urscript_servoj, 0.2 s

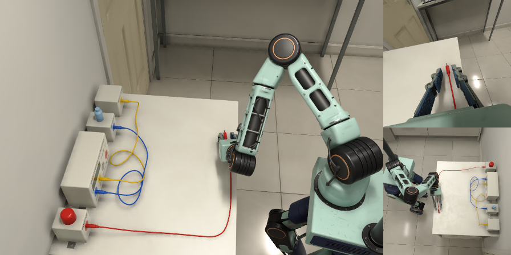R joints -131 -65 -124 139 -119 100 -18, 406 -191 38, 28 -77 -57, -94 -34 -1, 31. Torso joints 361. Base. Camera 295 728 1184, 17 -62 -77, -96 -27 1
servoj([-2.2888, -1.1301, -2.1721, 2.4269, -2.0736, 1.7538, -0.3216])
rq_move(199)
set_torso([0.361])
set_base([0.000, 0.000, 0.0000])

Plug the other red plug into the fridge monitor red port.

servoj([-2.2732, -1.1413, -2.2027, 2.4048, -2.1098, 1.7244, -0.3437])
set_base([0.000, 0.000, -0.0001])
